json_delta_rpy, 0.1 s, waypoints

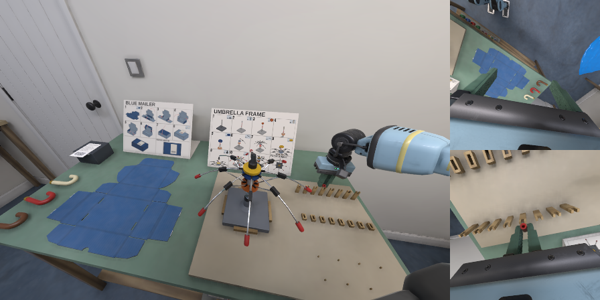R 509 -500 886, 1 1 -100, 37 93 1, 12. L 371 466 1292, 0 0 -100, 0 100 0, 110. Base. Head -12 36. Camera 186 -18 1358, 79 -17 -59, -21 -98 0

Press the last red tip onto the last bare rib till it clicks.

{"right": {"position": {"x": 1.0, "y": -0.2, "z": 12.0}, "rotation": {"roll": -0.1, "pitch": 0.1, "yaw": -0.1}, "grip": 0.02}, "left": {"position": {"x": -0.2, "y": -0.1, "z": -0.5}, "rotation": {"roll": -0.1, "pitch": -0.1, "yaw": -0.2}}, "base": {"forward": 0.1, "left": -0.3, "turn_left": 0.0}, "head": {"pan": 0.2, "tilt": -0.1}}
